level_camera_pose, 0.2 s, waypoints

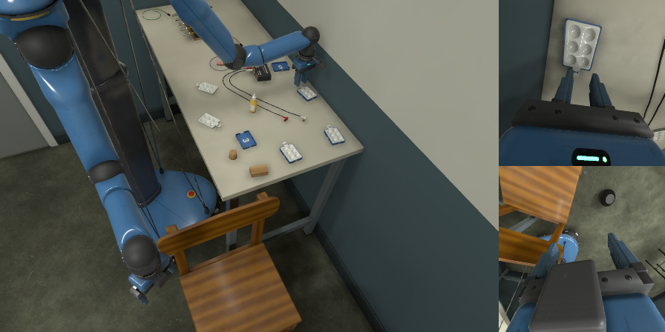R -206 940 284, 0 100 0, -56 0 -83, 94. L 285 950 1198, 1 100 0, -83 0 -56, 32. Base. Camera 1000, 4 80 60, 100 -6 0
R448735321500600500444500417094 L571737550501600500417500444032 B500500500

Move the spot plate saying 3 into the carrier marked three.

L565734528500600500416500445032
